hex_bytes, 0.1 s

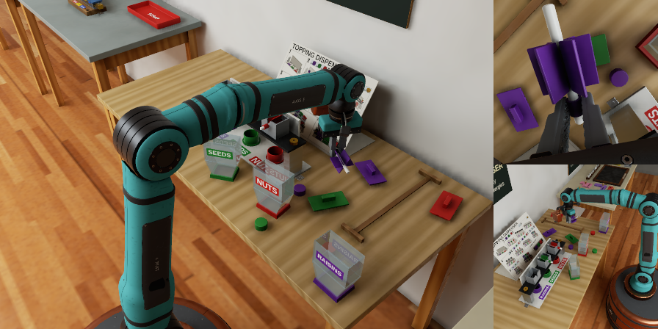R 233 808 1017, 0 100 0, -98 0 -19, 15. Base. Camera 1000, -2 64 77, 100 4 0

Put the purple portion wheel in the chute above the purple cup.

73885C7A97F8802717FFF800800800
